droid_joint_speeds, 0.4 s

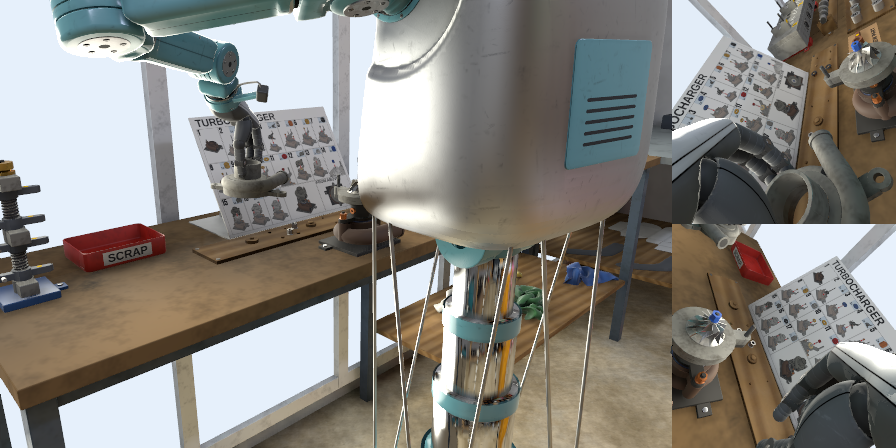R joints 22 50 -25 122 58 -72 -2, 404 -217 202, 0 0 -100, 72 70 0, 9, tips 15 29 125, 15 64 125, 6 43 74. L joints 74 65 -90 121 65 -43 16, 411 203 202, 0 1 -100, -69 72 0, 42, tips 16 -18 124, 25 -75 125, 6 -75 125. Torso joints 455. Base. Camera -512 680 406, 77 -57 -30, -60 -80 0

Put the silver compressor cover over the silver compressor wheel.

[0.00, 0.00, 0.00, 0.00, -0.01, -0.01, 0.01, 0.90, 0.000, 0.000, 0.000, 0.000, 0.000, 0.000, 0.000, 0.000, 0.000, 0.00, 0.01, 0.00, 0.00, 0.01, 0.01, -0.01, 0.72, 0.000, 0.000, 0.000, -0.003, 0.004, 0.000, 0.000, 0.000, 0.000, 0.000, 0.027, -0.188, 0.225]
